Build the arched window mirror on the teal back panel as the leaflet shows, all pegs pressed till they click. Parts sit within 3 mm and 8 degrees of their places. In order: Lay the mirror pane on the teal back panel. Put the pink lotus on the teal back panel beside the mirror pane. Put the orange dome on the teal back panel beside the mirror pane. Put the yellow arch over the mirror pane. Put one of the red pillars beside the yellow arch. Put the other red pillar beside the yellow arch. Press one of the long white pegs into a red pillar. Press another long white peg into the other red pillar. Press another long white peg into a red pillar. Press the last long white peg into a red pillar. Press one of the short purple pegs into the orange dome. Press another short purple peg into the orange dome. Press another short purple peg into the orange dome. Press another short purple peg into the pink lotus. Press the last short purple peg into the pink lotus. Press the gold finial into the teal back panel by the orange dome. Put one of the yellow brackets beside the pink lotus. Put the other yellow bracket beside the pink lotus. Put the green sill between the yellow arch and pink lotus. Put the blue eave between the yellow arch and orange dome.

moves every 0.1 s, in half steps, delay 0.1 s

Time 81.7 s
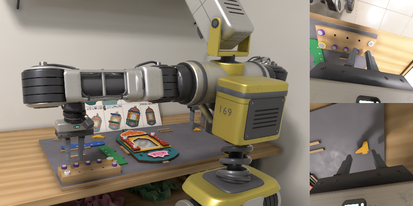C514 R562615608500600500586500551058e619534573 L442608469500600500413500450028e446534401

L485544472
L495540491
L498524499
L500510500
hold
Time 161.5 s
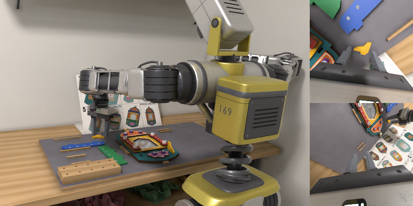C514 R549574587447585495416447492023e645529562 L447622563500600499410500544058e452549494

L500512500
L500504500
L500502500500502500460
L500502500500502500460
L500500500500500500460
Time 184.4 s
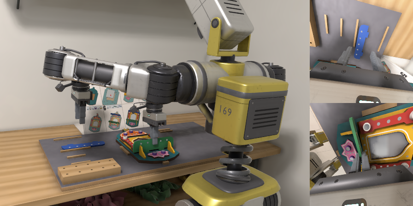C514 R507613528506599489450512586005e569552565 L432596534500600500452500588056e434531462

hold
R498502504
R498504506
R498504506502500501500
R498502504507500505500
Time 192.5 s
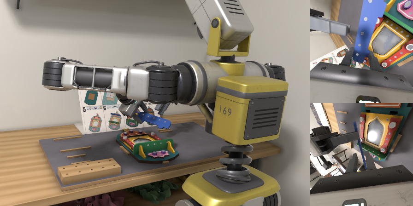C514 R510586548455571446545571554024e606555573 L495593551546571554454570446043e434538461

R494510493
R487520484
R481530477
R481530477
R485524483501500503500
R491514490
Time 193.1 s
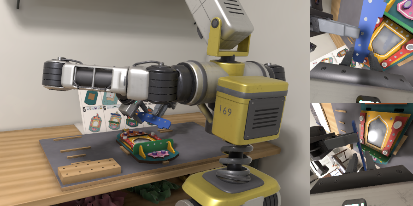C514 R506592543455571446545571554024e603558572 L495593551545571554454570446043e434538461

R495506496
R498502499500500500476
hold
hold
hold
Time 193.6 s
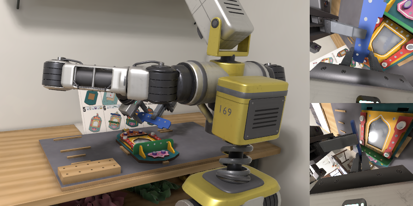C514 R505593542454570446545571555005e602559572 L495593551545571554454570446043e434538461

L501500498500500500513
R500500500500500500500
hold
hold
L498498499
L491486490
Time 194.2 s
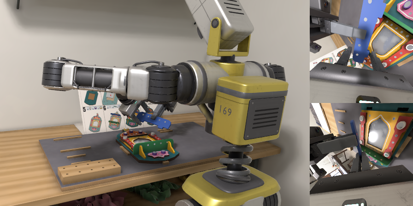C514 R505593542454570446545571554005e602559572 L495593551545571554454570446056e434538461

L481472479
L459464464
L436464450500500500540
R497502503509490499500 L412476440500500500540
R490506509520478498500 L396490438498500499539
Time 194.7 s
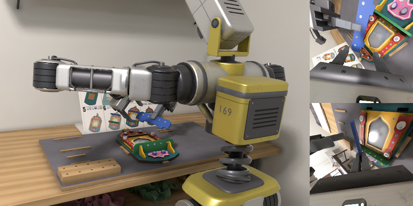C514 R505593543454571446544571555005e602559572 L484586542545571554454570446086e432537449

R481510520535460495500 L390500437
R473516528547444496500 L394500441500500500500
R469516533556436495500 L414500452
R468516536559434494500 L437500463
R467514538559432494500 L462502478
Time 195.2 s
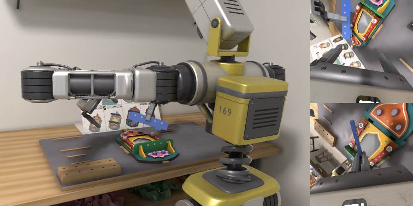C514 R498597550482592467506535594005e580549571 L457585526545571554455570446110e435538424

R466514540559432494500 L480500490
R466512540556434495500 L491500496
R466514536552440495500
R473532528538456496500
R483550521522474498500
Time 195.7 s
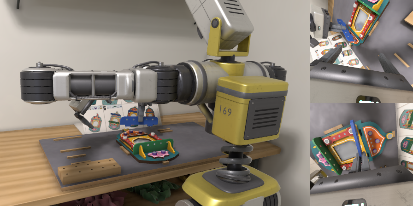C514 R490601559494600505456493590005e566542565 L454585524545571554454570445110e435538423

R490558513
R495552507502498501500
R498540504
R499524502
R500510500
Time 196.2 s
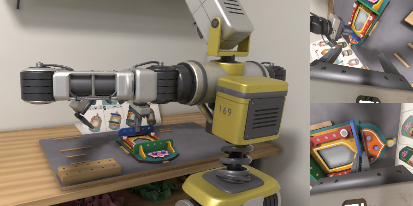C514 R488613562494599511450488586005e562547562 L454585524545571554454570445110e435538423

R500502500
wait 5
R500504500
R500506500
R500506500498500499500
R500504500
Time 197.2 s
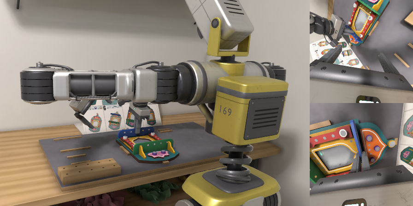C514 R488615562494599511450488586005e562548562 L454585524545571554454570445110e435538423

R501504498
R502504494
R502504494
R502504494
R502504494494500498500
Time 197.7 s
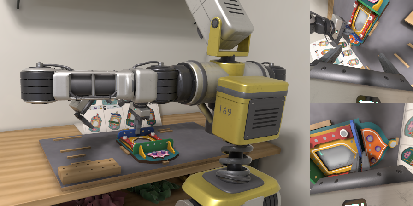C514 R488615561494599511450488586005e562548562 L454585524545571554454570445110e435538423

R502506496489500495500
R500508500484500491500
R499510502482500491500
R497510501488500493500
R497510501
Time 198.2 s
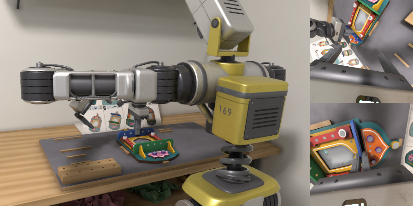C514 R488617562499600500450499586005e559550559 L454585524545571554454570445110e435538423

hold
hold
hold
R500504500
R500500500500500500511
hold
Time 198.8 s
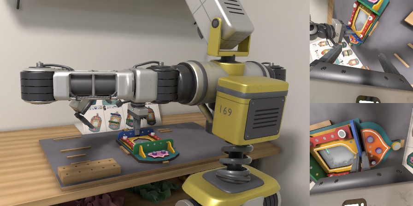C514 R487617562500600500450500586005e558550559 L454585524545571554454570445110e435538423

hold
hold
R500496500
R500482500
R502464501
R504440500
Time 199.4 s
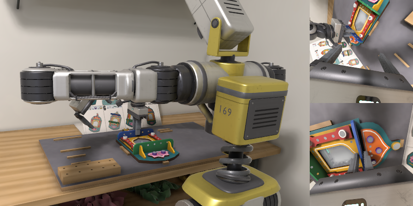C514 R487616562500600500450500586016e559549559 L454585524545571554454570445110e435538423

R513424499500500500540
R541428495500500500540
R573440491500500500540
R598446488500500500540
R608448484498500499540
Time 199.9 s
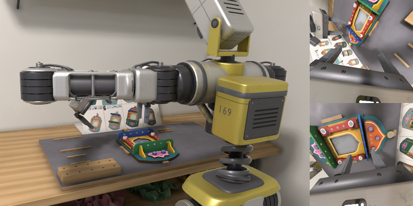C514 R499597561500600500449500586072e573539569 L454585524545571554454570445110e435538423

R611452483498500499524
R603456486e595470522
R584464489e573476513 Le497496501
R560474490
R537486494
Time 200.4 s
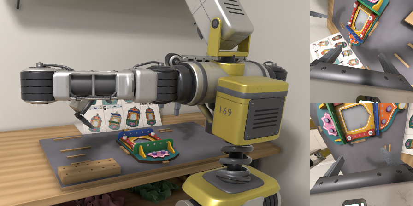C514 R523586558499600500449499586110e593533574 L454585524545571554454570445110e435538423

R520494498
hold
R500498500
hold
R500500500
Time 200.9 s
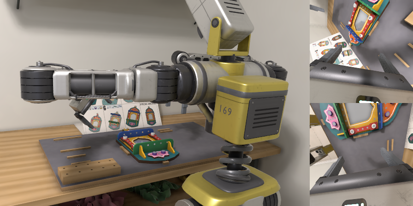C514 R528584557500600500450500586110e598532575 L454585524545571554454570445110e435538423

hold
hold
hold
hold
hold
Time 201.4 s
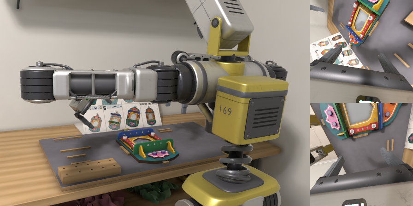C514 R528584557500600500450500586110e598533575 L454585524545571554454570445110e435538423

hold
hold
hold
hold
hold
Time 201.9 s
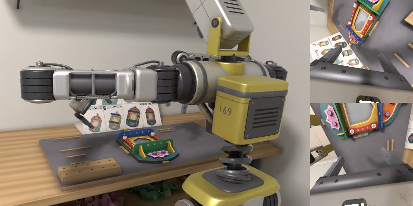C514 R528584557500600500450500586110e598533575 L454585524545571554454570445110e435538423

done
